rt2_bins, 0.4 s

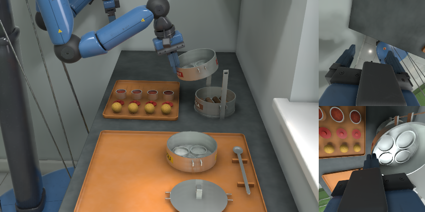R 502 -222 995, 29 2 -96, 96 6 29, 4. L 303 357 1002, 15 9 -99, 1 -100 -9, 94. Base. Camera 275 -1475 1494, 12 88 -45, 99 -13 0

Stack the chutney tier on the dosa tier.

0 150 130 128 129 126 130 255 128 128 128 128 128 128 0 128 128 128
